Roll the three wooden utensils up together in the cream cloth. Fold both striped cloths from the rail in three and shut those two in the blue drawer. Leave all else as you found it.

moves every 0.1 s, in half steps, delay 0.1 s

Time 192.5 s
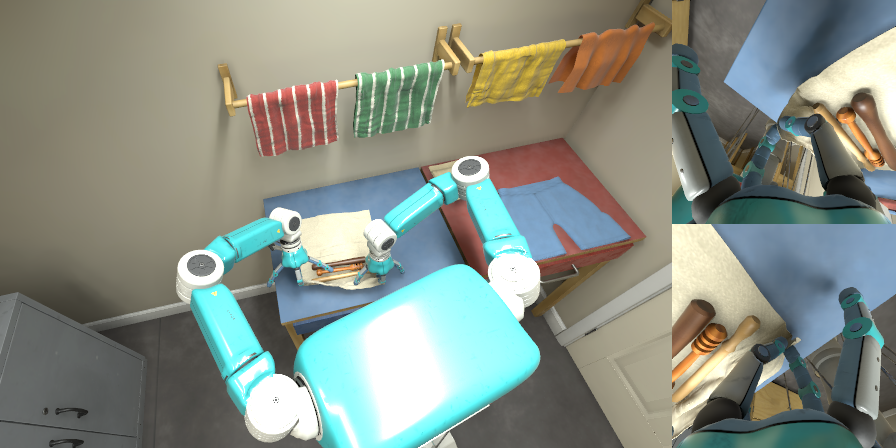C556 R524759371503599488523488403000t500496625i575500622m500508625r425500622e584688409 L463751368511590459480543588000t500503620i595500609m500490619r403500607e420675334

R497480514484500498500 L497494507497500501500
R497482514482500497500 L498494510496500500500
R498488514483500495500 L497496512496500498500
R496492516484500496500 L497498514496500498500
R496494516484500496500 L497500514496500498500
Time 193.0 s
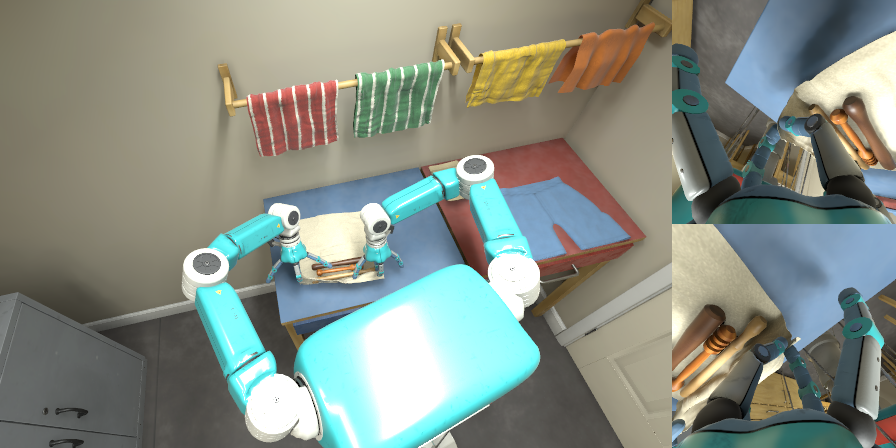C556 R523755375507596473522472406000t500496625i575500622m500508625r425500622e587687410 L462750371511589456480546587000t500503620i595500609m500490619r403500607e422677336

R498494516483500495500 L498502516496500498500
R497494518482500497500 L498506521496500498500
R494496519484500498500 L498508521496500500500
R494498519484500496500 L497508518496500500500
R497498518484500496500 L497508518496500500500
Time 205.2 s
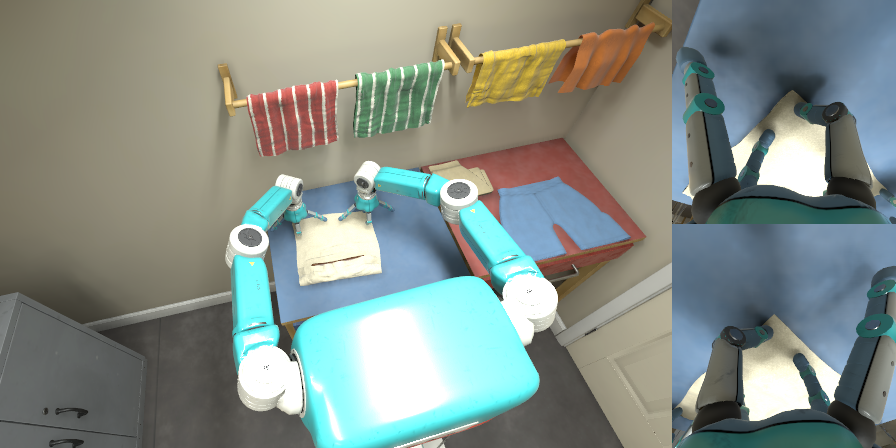C556 R517765434500600500518500402036t500475623i596500609m500524623r408500612e575693394 L457763426500600500482500598034t500524623i592500612m500476623r404500608e439688359

hold
Lt500501501
hold
R500498500
hold
Lt500502501
R500500498
R500502498 L501502496
hold
Lt500502501
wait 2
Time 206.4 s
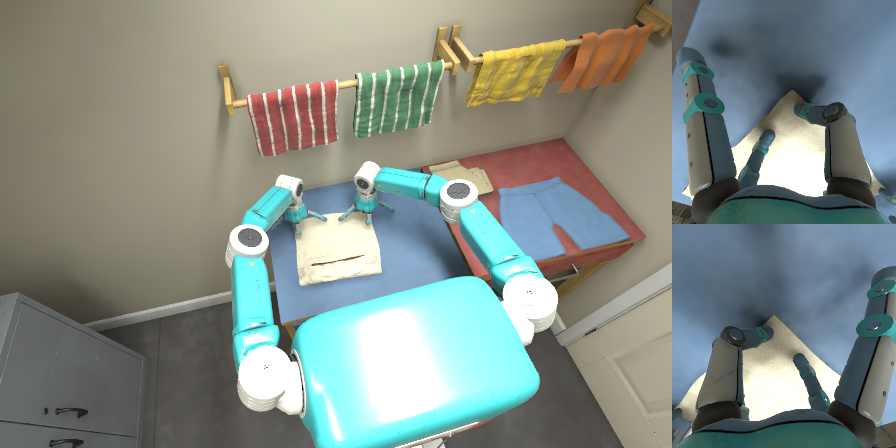C556 R517765434500600500518500402035t500476623i596500609m500524623r408500612e575693394 L457763426500600500482500598034t500524623i592500612m500476623r404500608e439688359

Rt500505500m500495500 Lt500496500m500505500
Lt500495500
Rt500505500m500495500 Lm500505500
Rt500505500m500495500 Lt500495500m500505500
Rt500505500m500495500 Lt500496500m500505500
Rt500505500m500495500 Lt500496500m500505500
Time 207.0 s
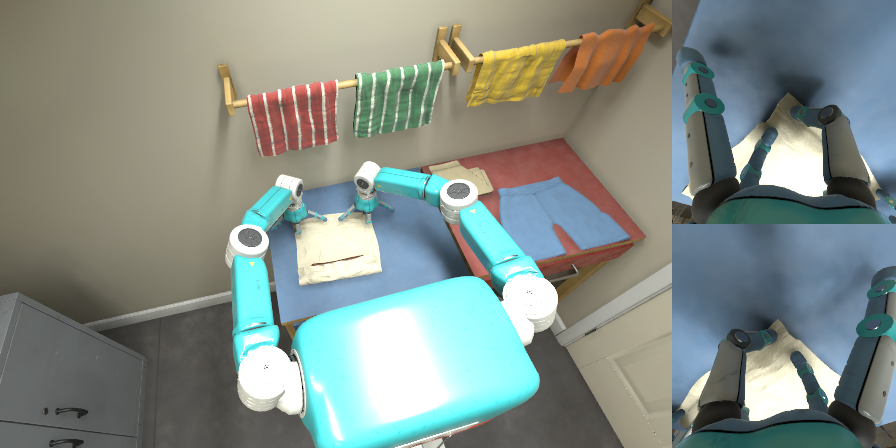C556 R517765434500600500518500402024t500482623i596500609m500519623r408500612e575693394 L457763426500600500482500598024t500518623i592500612m500481623r404500608e439688359

Rt500505500m500495500 Lt500496500m500505500
Rt500505500m500495500 Lt500496500m500505500
Rt500504500m500495500 Lt500496500m500505500
Rt500504500m500495500 Lt500496500m500504500
Rt500504500m500495500 Lt500497501m500504501
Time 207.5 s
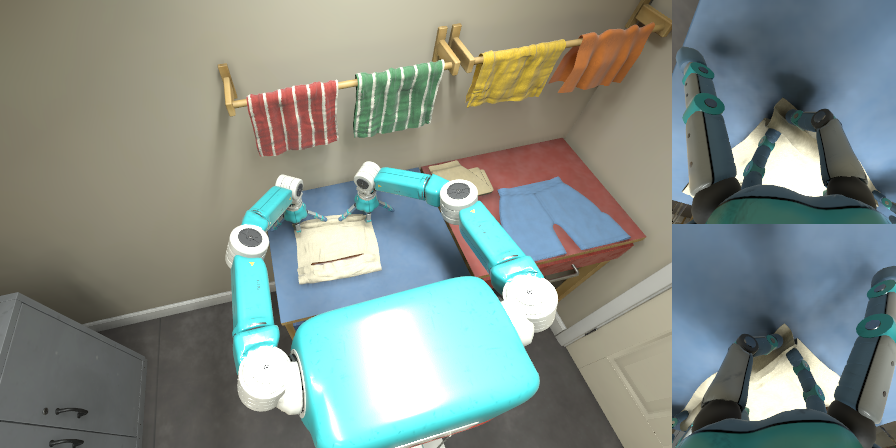C556 R517765434500600500518500402009t500490623i596500609m500512623r408500612e575693394 L457763426500600500482500598010t500511622i592500612m500488623r404500608e439688359

Rt500504500m500495500 Lt500497501m500504501
Rt500504500m500495500 Lt500496500m500504500
Rt500504500m500495500 Lt500495500m500505500
Rt500505500m500494501 Lt500495500m500507502
Rt500506499m500499499 Lt500497498m500506497
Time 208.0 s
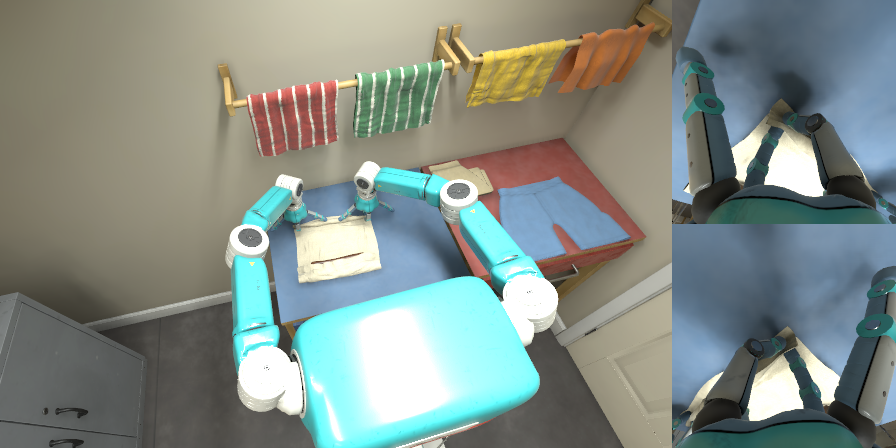C556 R517765433500600500518500402000t500494624i596500609m500508624r408500612e575693394 L457763426500600500482500598001t500507624i592500612m500492624r404500608e439688359

Rt500509495i499500501m500488493r497500497 Lt500487493i502500498m500517489r503500503
Rt500517490i497500503m500477486r499500499 Lt500479487i499500501m500525480r505500504
Rt500521486i495500504m500469479r502500502 Lt500478486i497500503m500527479r505500504
Ri495500504r504500503 Lt500479487i496500503m500528480r505500504
Ri495500504r504500503 Li496500503r505500504
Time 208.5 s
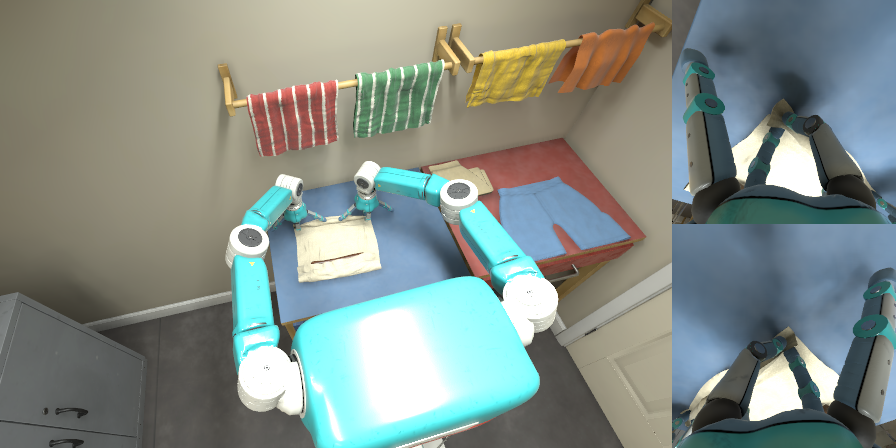C556 R517764434500600500518500402000t500494625i594500611m500507625r409500613e575693394 L457763426500600500482500598000t500506624i590500614m500494624r408500612e439688359

Ri495500504r504500503 Li496500503r505500504
Ri494500504r504500503 Lr506500504
Ri494500504r503500502 Lr506500504
Ri494500504 Lr506500504
Ri494500503 Lr506500503
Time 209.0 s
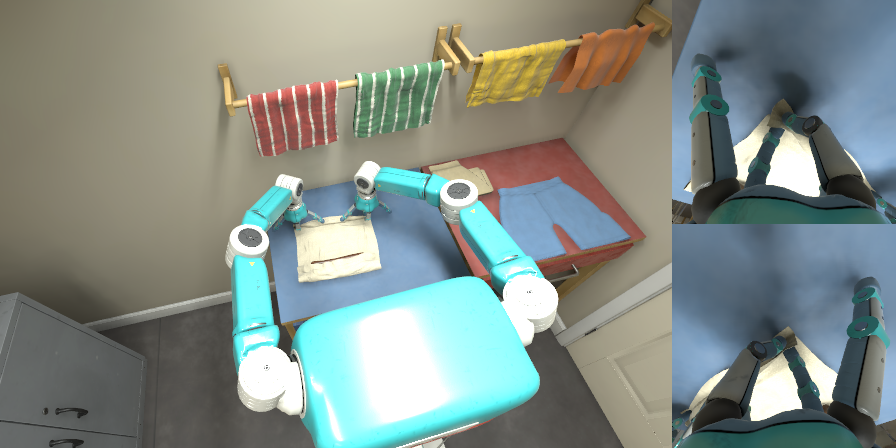C556 R517764434500600500518500402000t500494625i586500616m500507625r415500617e575693394 L457763426500600500482500598000t500506624i586500617m500494624r415500617e439688359

Ri494500503 Lr504500502
hold
Ri495500502 Lr503500502
hold
R500498498 L501498496r503500501
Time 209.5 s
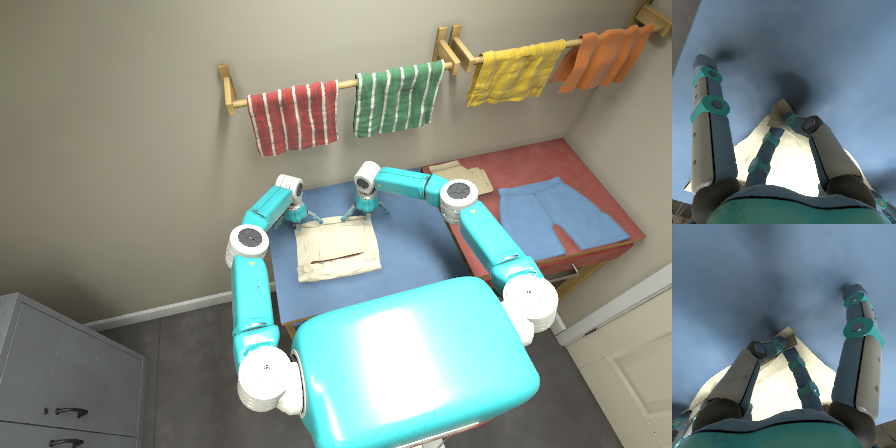C556 R517764434500600500518500402000t500494625i578500620m500507625r417500619e575693394 L457763426500600500482500598000t500506624i585500617m500494624r420500620e439688359

R501490494 L501490494r501500500
R502478490 L500478490
R503466486 L501466486r502500500
R503458482 L503460482
R504456480 L503458482
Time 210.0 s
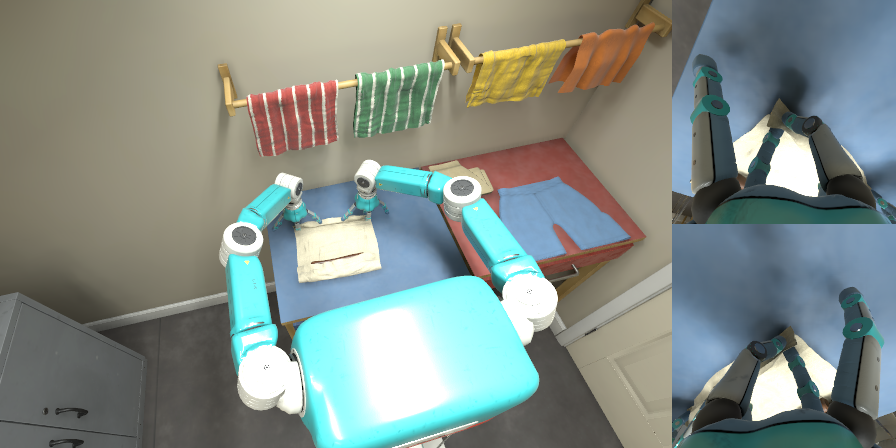C556 R517761432500600500518500402000t500494625i576500621m500507625r417500619e577690395 L457759424500600500482500598000t500506624i585500617m500493624r423500621e435684358

R504458480 L504456480
R504460478 L504456478
R504460476 L504456476
R505462474 L505458474
R505462474 L505460472
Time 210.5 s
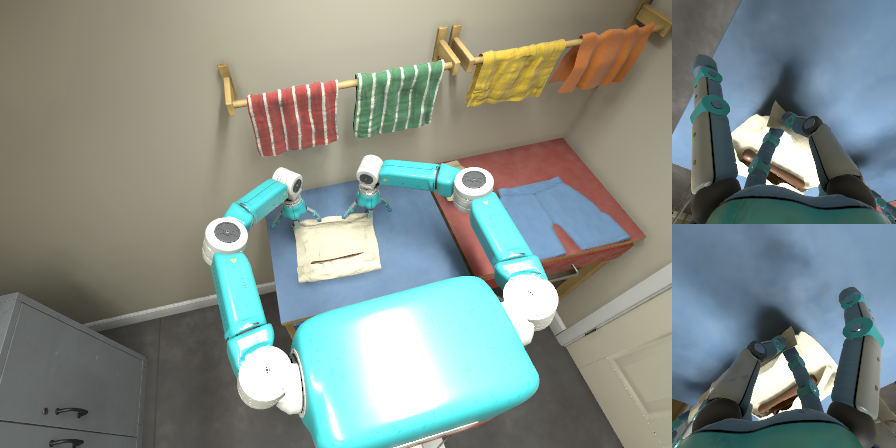C556 R518750427500600500518500402000t500494625i576500621m500507625r417500619e583684396 L458748419500600500482500598000t500506624i585500617m500493624r425500622e429675355

R505462472 L506462471
R506466471 L506464471
R506468471 L506464469
R506468471 L504464466
R506468469 L505466464e483466483
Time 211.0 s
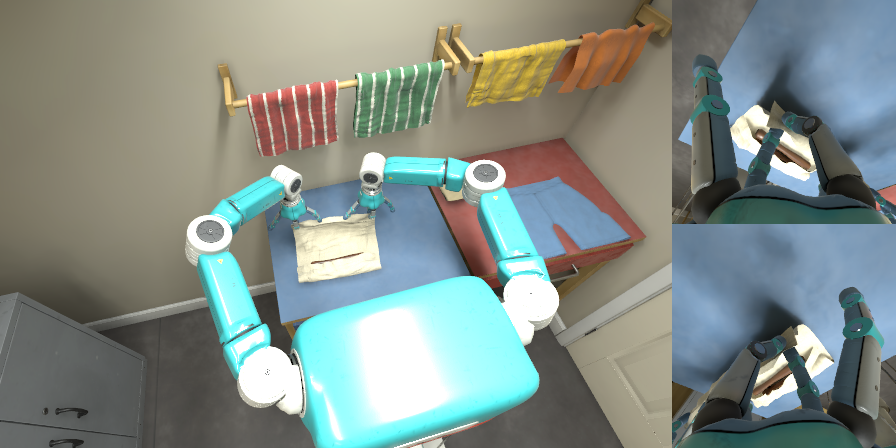C556 R519742420499600500518500402000t500494625i576500621m500507625r417500619e587678397 L460739411500600500482500598000t500506624i585500617m500493624r425500622e423667351

R507470465 L507468463
R507472465 L507472463
R507476463 L507476463
R507480463500500498500 L507478461
R507482461 L508480459
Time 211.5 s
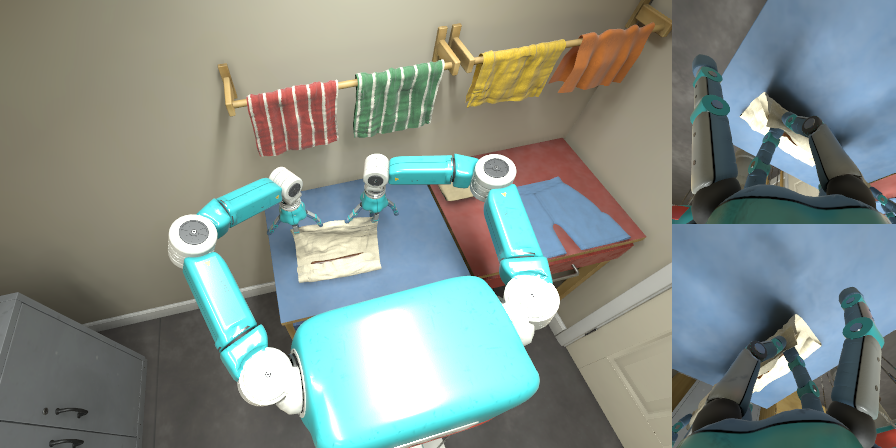C556 R520734411499600500518500402000t500494625i576500621m500507625r417500619e592673397 L461732402500600500482500598000t500506624i585500617m500493624r425500622e418659346

R507484461 L506482456
R507486463 L506486458
R507490465 L507488463
R506492471 L506492469
R504494478 L504494476
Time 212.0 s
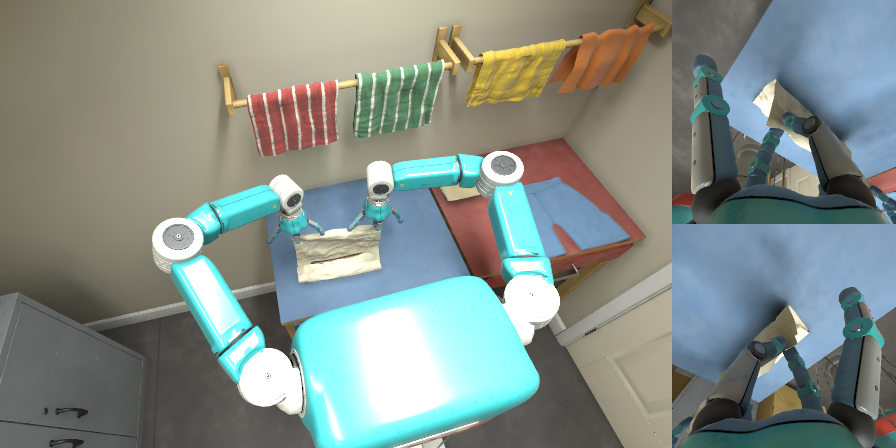C556 R522731401500600500518500402000t500494625i576500621m500507625r417500619e594671396 L463728391500600500482500598000t500506624i585500617m500493624r425500622e414655342

R502496488 L503496486
hold
R500498498
hold
hold
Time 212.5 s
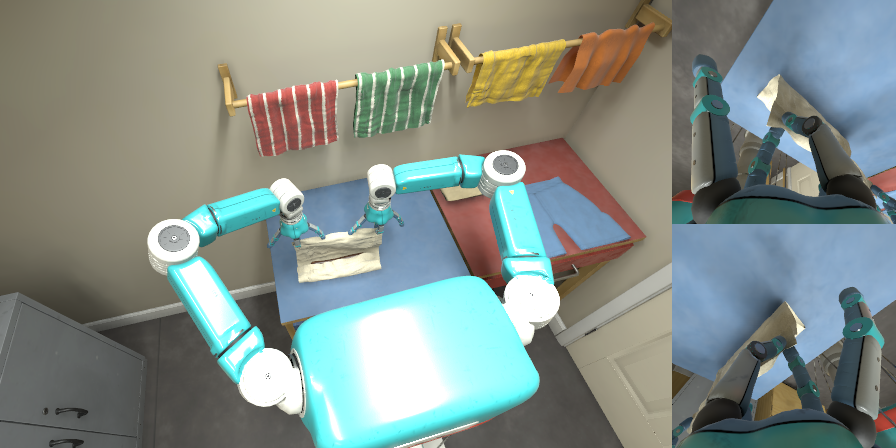C556 R523731399500600500518500402000t500494625i576500621m500507625r417500619e595670396 L463728388501600500482500598000t500506624i585500617m500493624r425500622e413654340

hold
hold
hold
R502498490 L502496490
R503498482 L503498482502500500500
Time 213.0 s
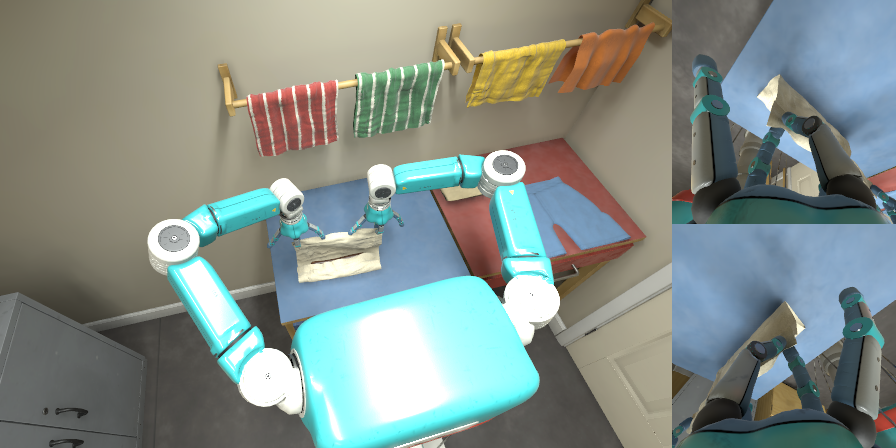C556 R523731398500600500518500402000t500494625i576500621m500507625r417500619e595670396 L463728388501600500482500598000t500506624i585500617m500493624r425500622e413654341

R504498476502500500500 L503498474
R506500471504500501500 L504500468504500503500
R506502467 L507502463
R507504463502500500500 L507504461502500500500
R507506463504500501500 L507506461504500501500
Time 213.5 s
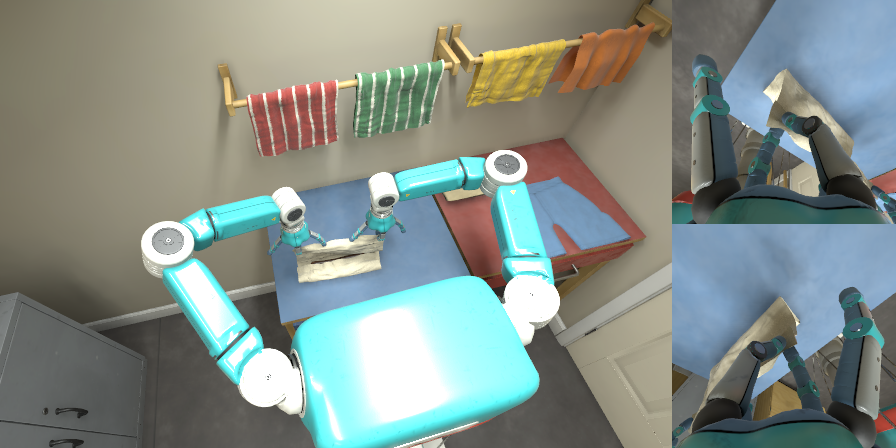C556 R524731392499600502518502402000t500494625i576500621m500507625r417500619e596670396 L465728381499600502482498598000t500506624i585500617m500494624r425500622e411652338

R507508465 L507508461
R507512465504500501500 L507512461504500501500
R507516465504500501500 L505516462504500501500e495496493
R506520467504500501500 L505520464504500501500
R506522469504500501500 L506522467504500501500
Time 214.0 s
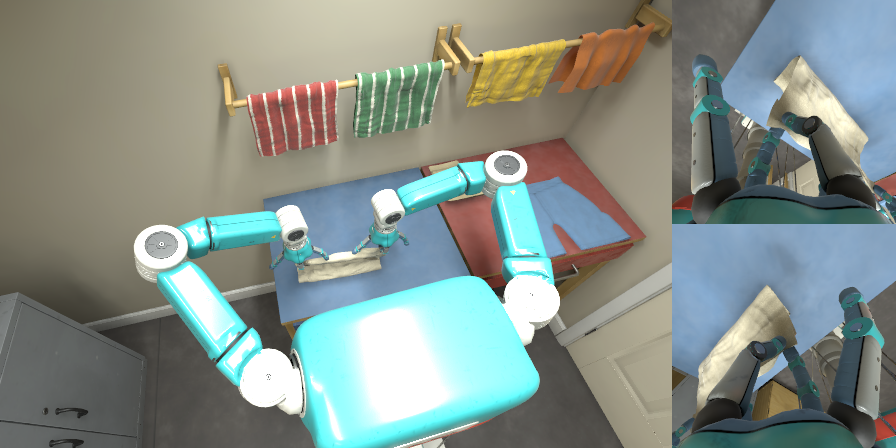C556 R525735383498600505518505402000t500494625i576500621m500507625r417500619e596671396 L466732371499600505482495598000t500506624i585500617m500494624r425500622e408651336

R506524471506500501500 L506526467504500501500
R505524472 L506528469504500501500
R505526474504500501500 L505528472504500501500
R504528476506500501500 L505530474506500501500
R504530478506500501500 L505532474506500503500
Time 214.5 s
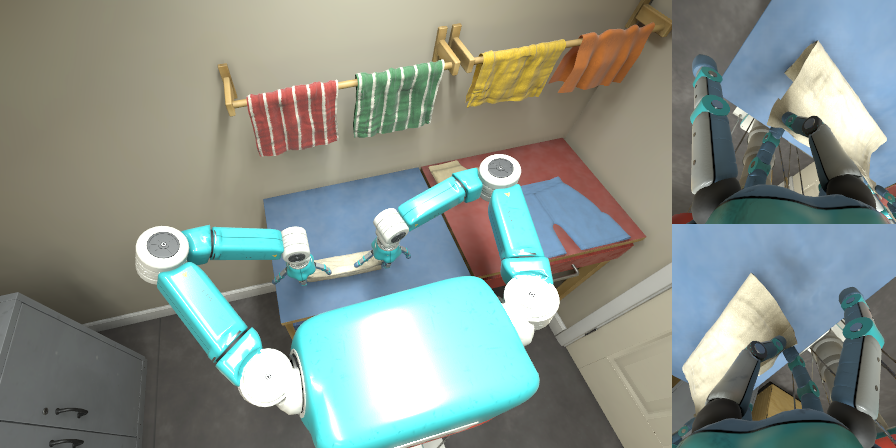C556 R527742375497600509518509402000t500494625i576500621m500507625r417500619e594674397 L468739364498600509482491598000t500506624i585500617m500494624r425500622e408654336

R504532480506500501500 L504534476506500503500
R503532484506500501500 L503534482506500501500
R505534487 L501536486504500501500e506522513
R502534490504500501500 L500536490504500501500
R503534493504500501500 L502536490504500501500
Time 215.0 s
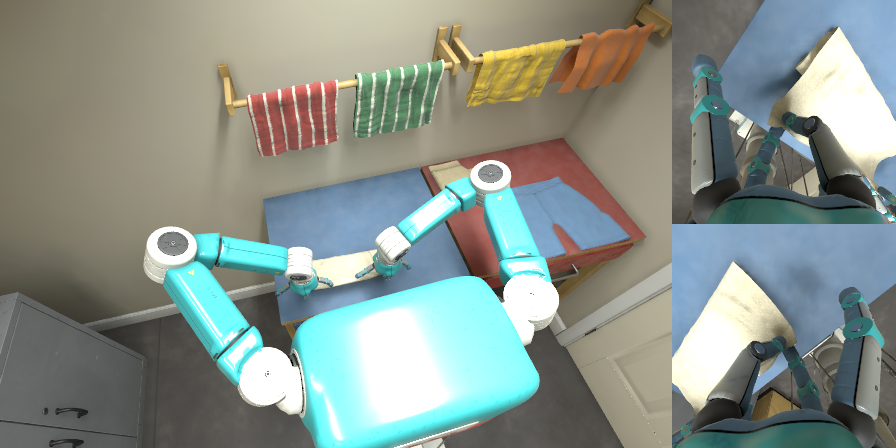C556 R527751371496599513518514403000t500494625i576500621m500507625r417500619e591680397 L468749359497599514482486597000t500506624i585500617m500494624r425500622e409660340

R501530494504500501500 L501534492504500501500
R501528494504500501500 L501532494
R500522498e492510499 L500524498502500500500
R502516498 L500516498502500500500
L500506498
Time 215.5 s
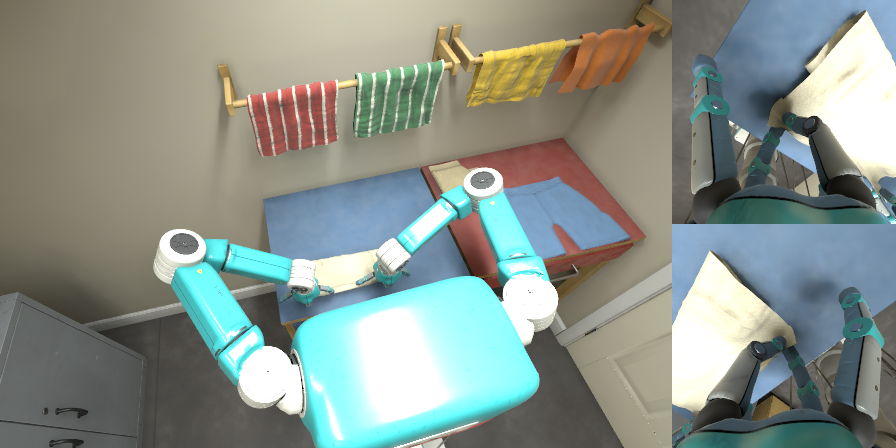C556 R528759370496599516518517403000t500494625i576500621m500507625r417500619e589686397 L469759357496599516482483597000t500506624i585500617m500494624r425500621e410667343

hold
hold
R500498500
Rt500521486m500471479r497500498 Lt500480487r499500500
R500498498502500500500t500513490i505500498m500480486r496500497 L500498498502500500500t500487491i502500498m500519487r495500498
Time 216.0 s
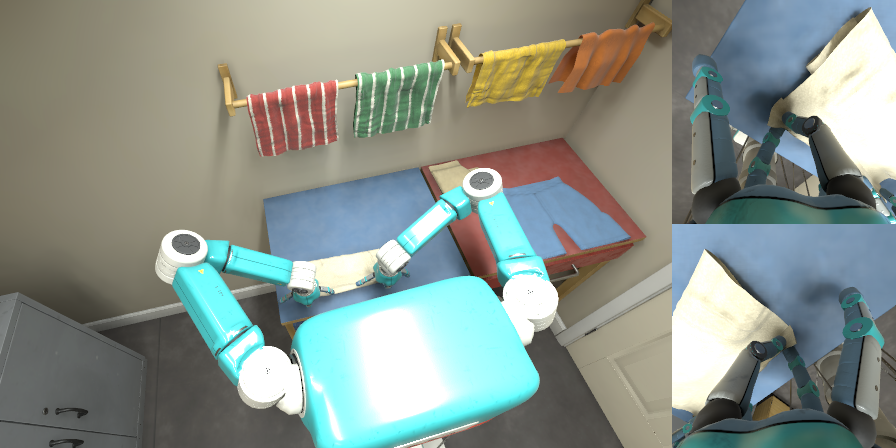C556 R528760370495599516518517403000t500494625i576500621m500507625r417500619e589686397 L469760357496599517482483597000t500506624i585500617m500494624r425500621e410668343

Rt500499496i513500493m500498495r491500493 L500498498504500501500t500502496i504500497m500501495r486500493
R500496498502500500500t500488498i517500490m500511498r492500494 L500496498504500501500t500512499i509500493m500489499r483500490
R500496500504500501500t500487499i514500491m500514499r487500489 L500494500506500503500t500513499i510500492m500486499r486500491
R500494500t500488501i510500493m500514501 L500494500506500503500t500511501r490500492
R500492500504500501500t500495501m500507501 L500494500506500501500t500504500i506500495m500493501
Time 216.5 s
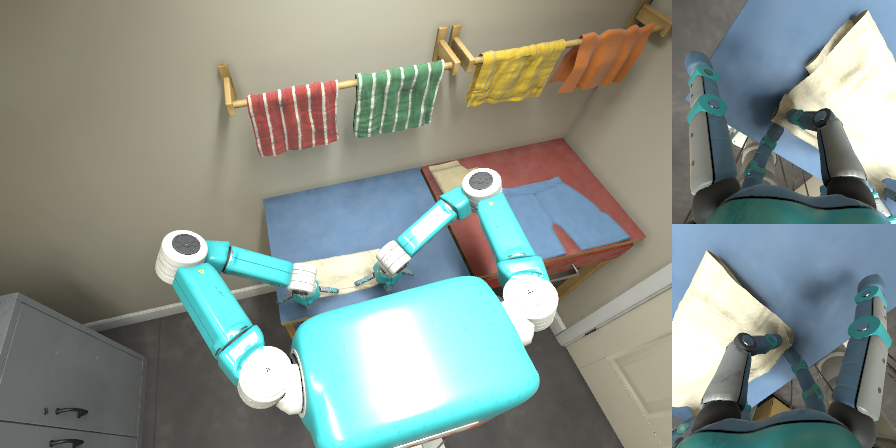C556 R528760370495598518518519403014t500485623i591500613m500513622r412500615e589686397 L469759357495598520483480596014t500515623i590500614m500487622r409500613e410669343

R500488502504500501500t500499500 L500490500508500501500i506500495
R500486502504500501500i502500498r497500497 L500486502508500501500i503500497
R497478504506500501500r497500497 L501480504508500501500i502500498e506482501
R497472507506500501500 L501476506508500501500e502482498
R496472511508500501500 L500474508507500503500e500486498
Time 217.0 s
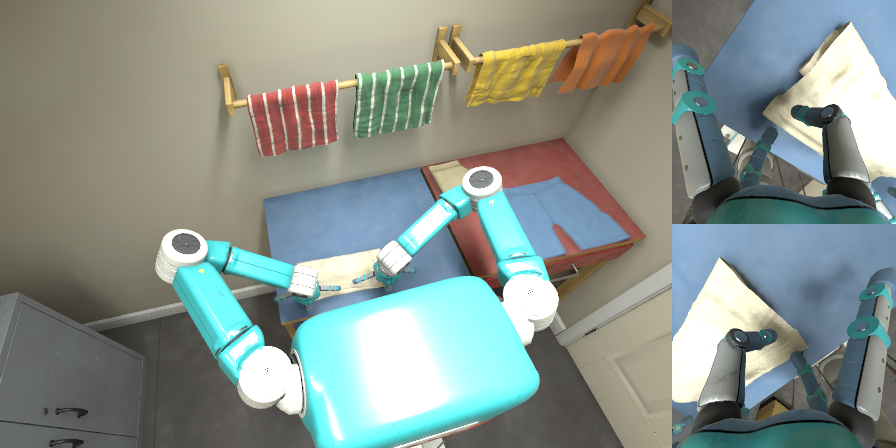C556 R527757371494597522517523404025t500481623i595500610m500520623r407500612e588684397 L469757358494596526483473595026t500520623i595500609m500480623r404500608e411667343

R493472513510500502500 L500474512509500504500e500488498
R490474521513500505500 L501474518512500502500e504486499
R487478526517500505500 L501478525514500503500e507486503
R486484530520500504500 L501480529514500503500
R484488532518500503500 L503484529514498503500
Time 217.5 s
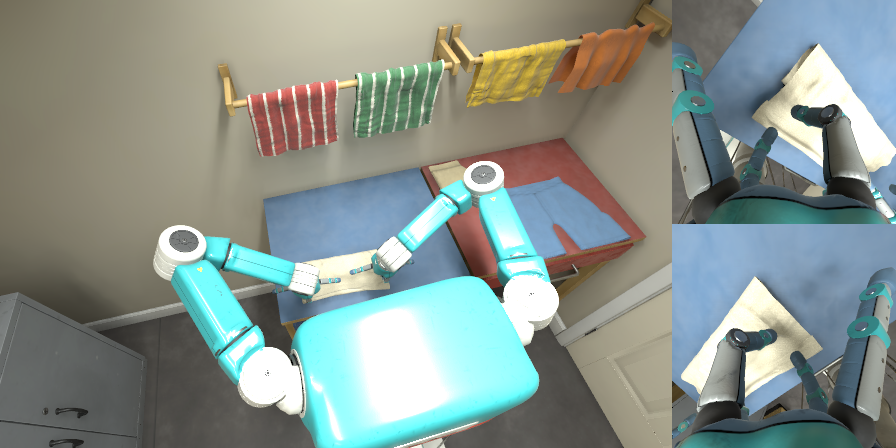C556 R525751376492594532517533407025t500481623i595500610m500520623r407500612e587679397 L469751363491593535484464592026t500519623i596500609m500480623r404500608e412663343

R487490528514500503500 L503488525510498502500
R490490521510500502500 L503490519507500503500
R494494509 L500494510
R498496502
hold
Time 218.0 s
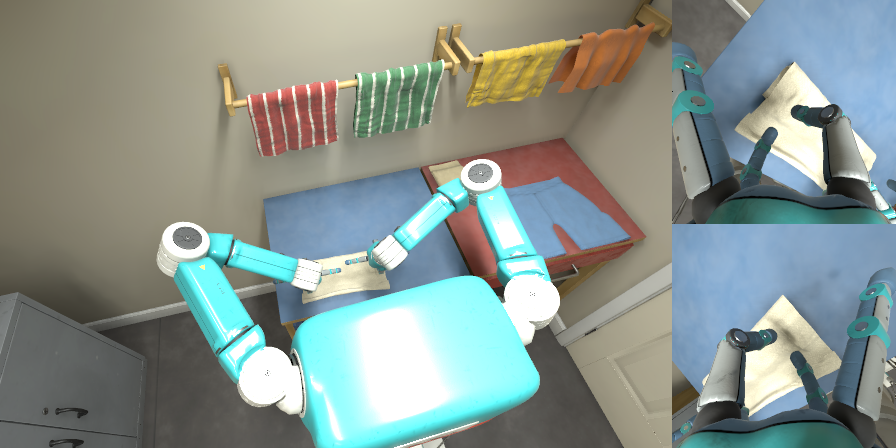C556 R522749383490590542516543411025t500481623i595500610m500520623r407500612e585678396 L469748369489590543484456588026t500519623i596500609m500480623r404500608e413662344

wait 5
Lt500509500i493500506m500504500r508500506
Lt500513502i491500507r509500507
L500498498t500514502i491500507m500504500r509500507
Lt500514501i491500506m500504500r509500506
Lt500513500i490500506m500505500r509500506
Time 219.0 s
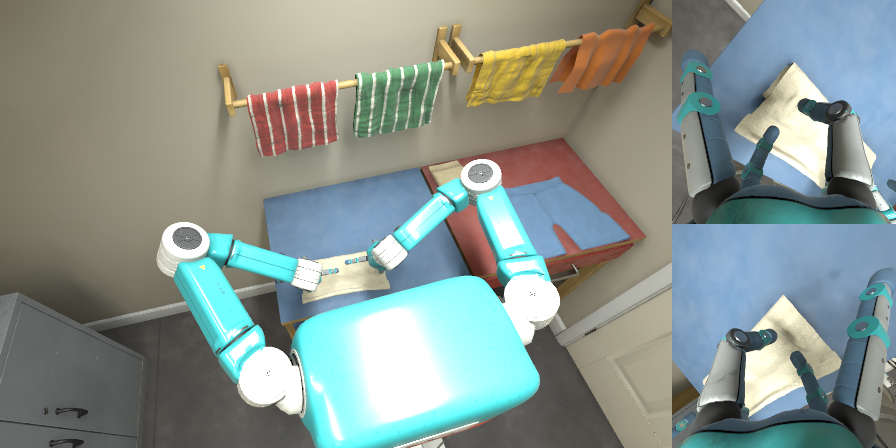C556 R522749383490590542516543411025t500481623i595500610m500520623r407500612e586678396 L469748369489590543484456588034t500531624i589500615m500484623r411500614e413663344

Lt500513500i490500506m500504500r510500506
Lt500513499i490500505r510500505
Lt500510499i490500505r510500505
Li490500504r510500504
Li490500504r510500504
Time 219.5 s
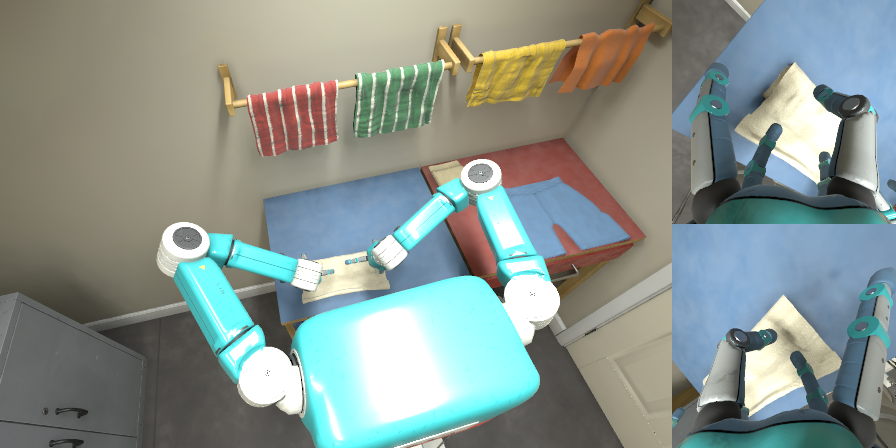C556 R522749383490590542516543411025t500481623i595500610m500520623r407500612e586678396 L469748369489590543484456588049t500551624i575500623m500488623r425500622e413663344

Li489500503r510500503
Li489500503r511500503
Rt500491500m500496500 Li489500503r511500503
Rt500488502i494500505r505500504 Li489500502r511500502
Rt500486502i493500505m500496500r504500503 Li491500501r511500502
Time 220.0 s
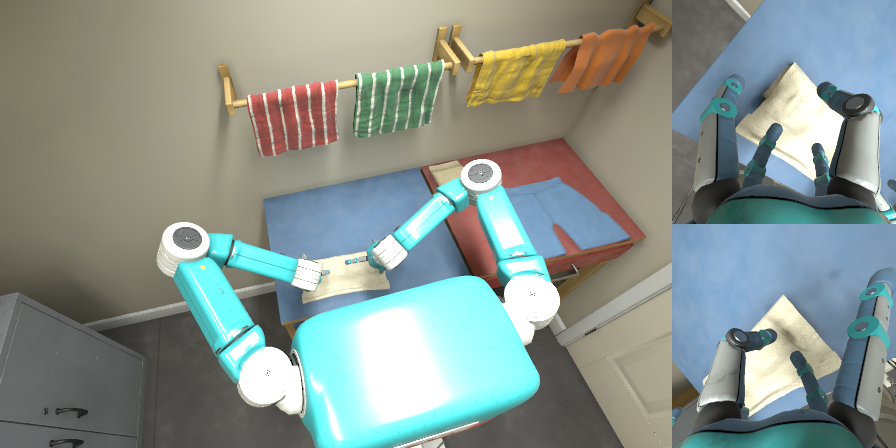C556 R522749383490590542516543411027t500479623i595500610m500519623r407500612e586678396 L469748369489590543484456588051t500553624i560500628m500488623r440500627e413663344

Rt500486501i491500507m500496500r509500506 Lr508500501
Rt500487500i491500506m500495500r509500506 Li495500500r506500500
Rt500488500i491500506r509500506 Li495500500r504500500
Rt500488499i490500506r510500505 Li495500500r504500500
Rt500490499i490500505r510500505 Li496500500r504500500
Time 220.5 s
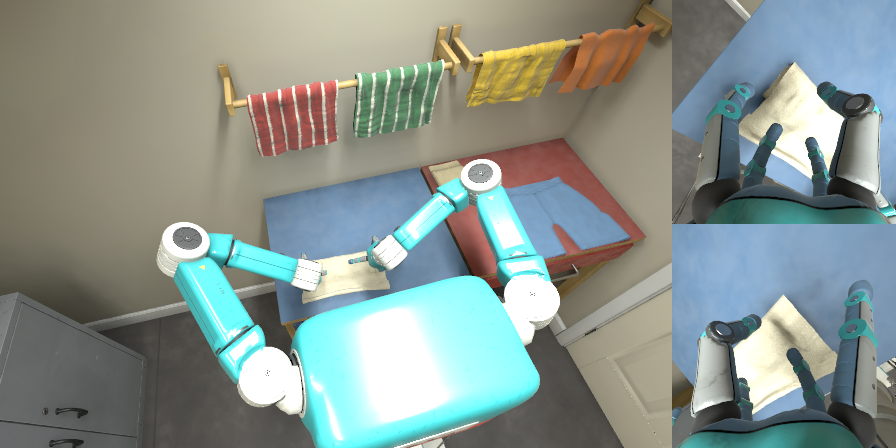C556 R522749383490590542516543411042t500458625i582500619m500513623r420500621e586678396 L469748369489590543484456588051t500553624i549500629m500488623r452500629e413663344

Ri490500505r510500504 Li496500499
Ri490500504r510500504 Lr503500499
Ri490500504 Li497500499
Rr507500502 Li497500499r502500499
Ri494500502 Li496500499r503500499
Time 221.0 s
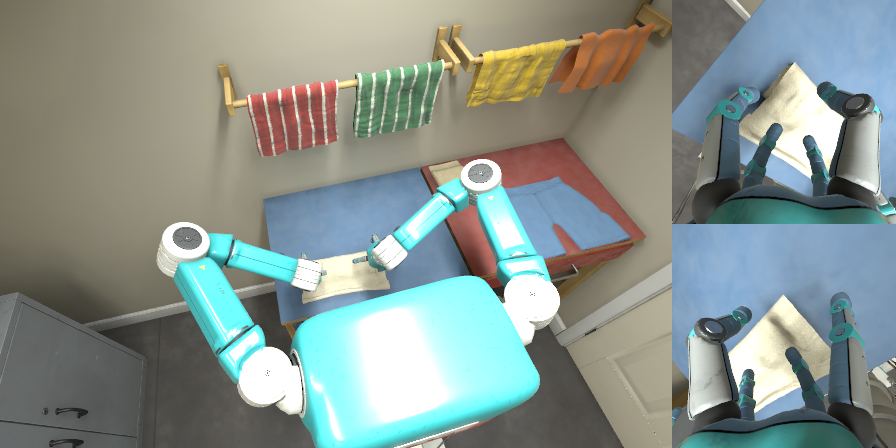C556 R522749383490590542516543411050t500448624i568500626m500511623r434500627e586678396 L469748369489590543484456588051t500553624i543500628m500488623r456500628e413663344

R500498500502500500500 Li496500499r503500499
R494498499504500503500r504500501 L506498503502500500500i496500499r503500499
R488498500506498503500i498500500 L513498508506500501500r503500499
R480498500508500501500r503500500 L519498516508500501500i497500499r503500499
R475500503510500502500i498500500r502500500 L523498519510500502500i497500499r503500499
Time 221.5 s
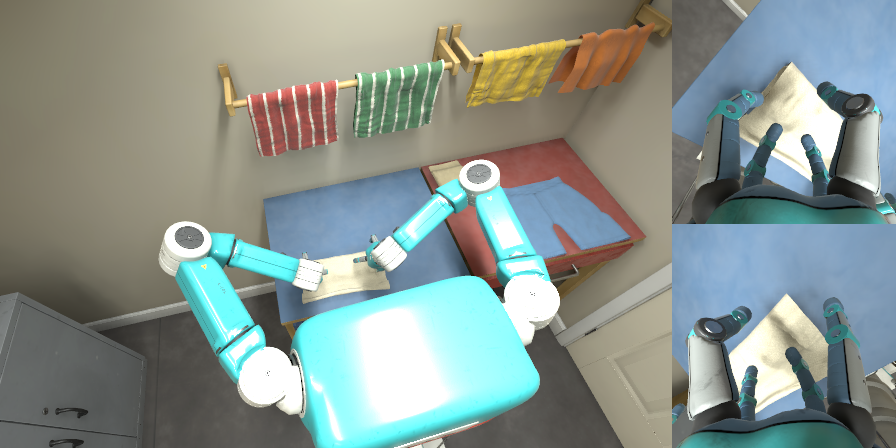C556 R520749383488589544516546412050t500448624i562500628m500511623r441500629e584678396 L470748370489589544484455588051t500553624i538500626m500488623r461500627e414663345

R471500503511500504500i496500501r502500500 L525500521512500502500i497500499r503500499
R471502503513500505500i496500501r504500500 L527502521514500503500i497500499r503500499e534514523
R475502503513500505500i496500501e467504494 L525502519514500503500i497500499r503500499e532512522
R479502502513500505500r504500500 L519502516514500503500i498500499r503500499e527516517
R483502503513500505500r504500500 L514504513516500501500i498500498r503500499e524518515
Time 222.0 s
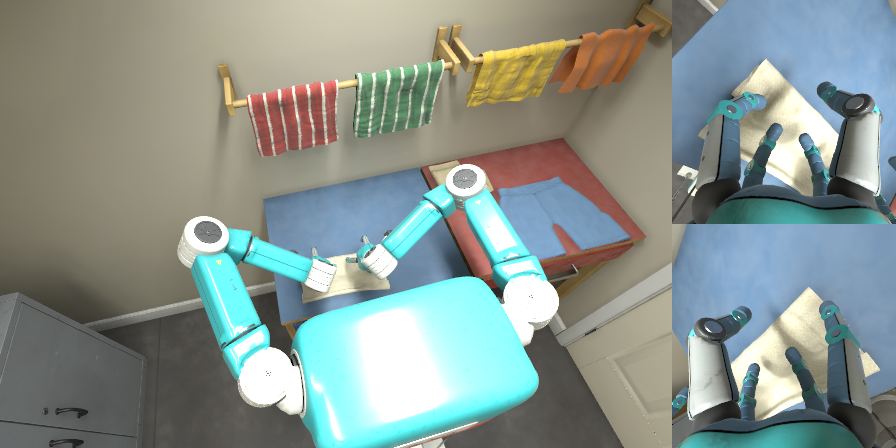C556 R513750384486584553514555418050t500448624i557500629m500511623r446500629e576680395 L476749376487584553485445582051t500553624i534500625m500488623r465500625e422667351

R488506500513500505500i499500500r504500500 L510508510514500503500r503500498e518520514
R491504502513500505500r504500500 L507504507514500503500i499500499e514518511
R498510502513500505500r504500500 L503508505512500502500r501500499
R500512502512500502500i499500500r504500500 L500512500512500502500
R500512500510500502500 L500512500510500502500
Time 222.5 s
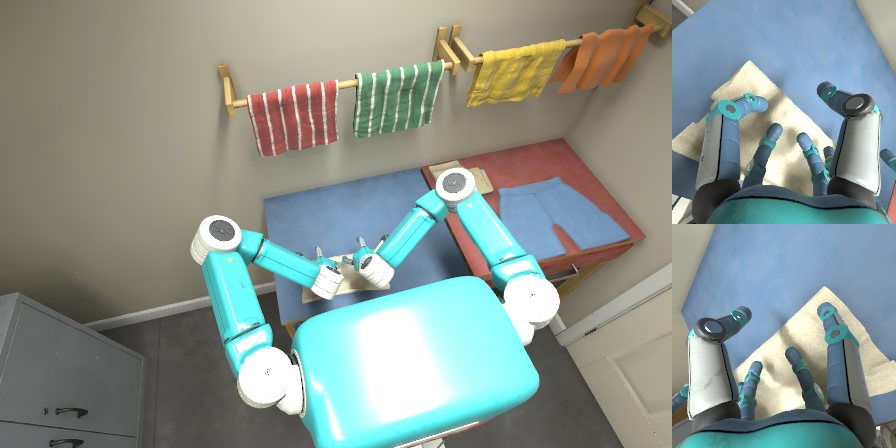C556 R510752385482576563511565425050t500448624i555500629m500511623r451500629e571682394 L479751379485576563486435575051t500553624i532500623m500488623r469500623e427671354

R500510500506500501500i499500500r503500499 L500510498506500501500
R500508500504500501500i499500500 L500508500504500501500
R500504500r502500499 L500502500504500501500
Ri499500500r503500499
Ri499500500r504500499
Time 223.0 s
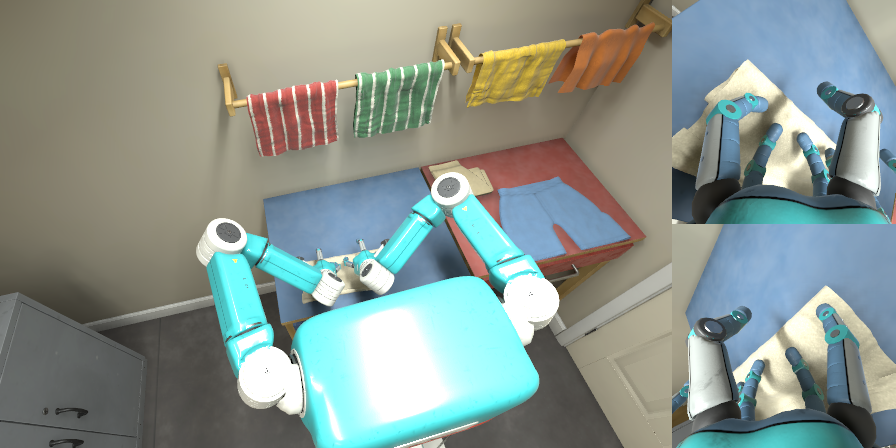C556 R510755386482572567511569428050t500448624i554500629m500511623r456500628e569685393 L479754380484572568487431571051t500553624i532500623m500488623r469500623e428676355

Rr504500499
Ri499500500r504500499 L502498498
R500498498502500500500r504500499 L500500498
R502500498i499500500r504500499 L500500498502500500500
R500502498504500501500r503500499 L500502498504500501500
R500502498506500501500i499500499r503500499 L500504498504500501500
